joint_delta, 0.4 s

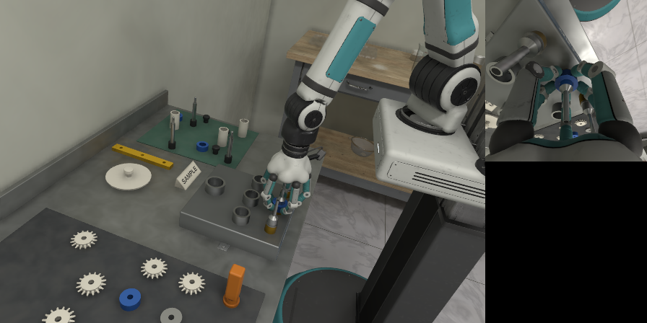R joints -35 26 136 0 18 -51, 350 208 80, 0 0 -100, 6 100 0, 36, tips 0 -25 147, 25 -8 147, 15 21 147, -16 21 147, -24 -8 147. Torso joints 734. Base. Camera 329 923 638, 15 -82 -54, -95 -27 15

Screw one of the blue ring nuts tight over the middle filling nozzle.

R500501497502505609481t500536472i453514456m471459455r530460455l548517454
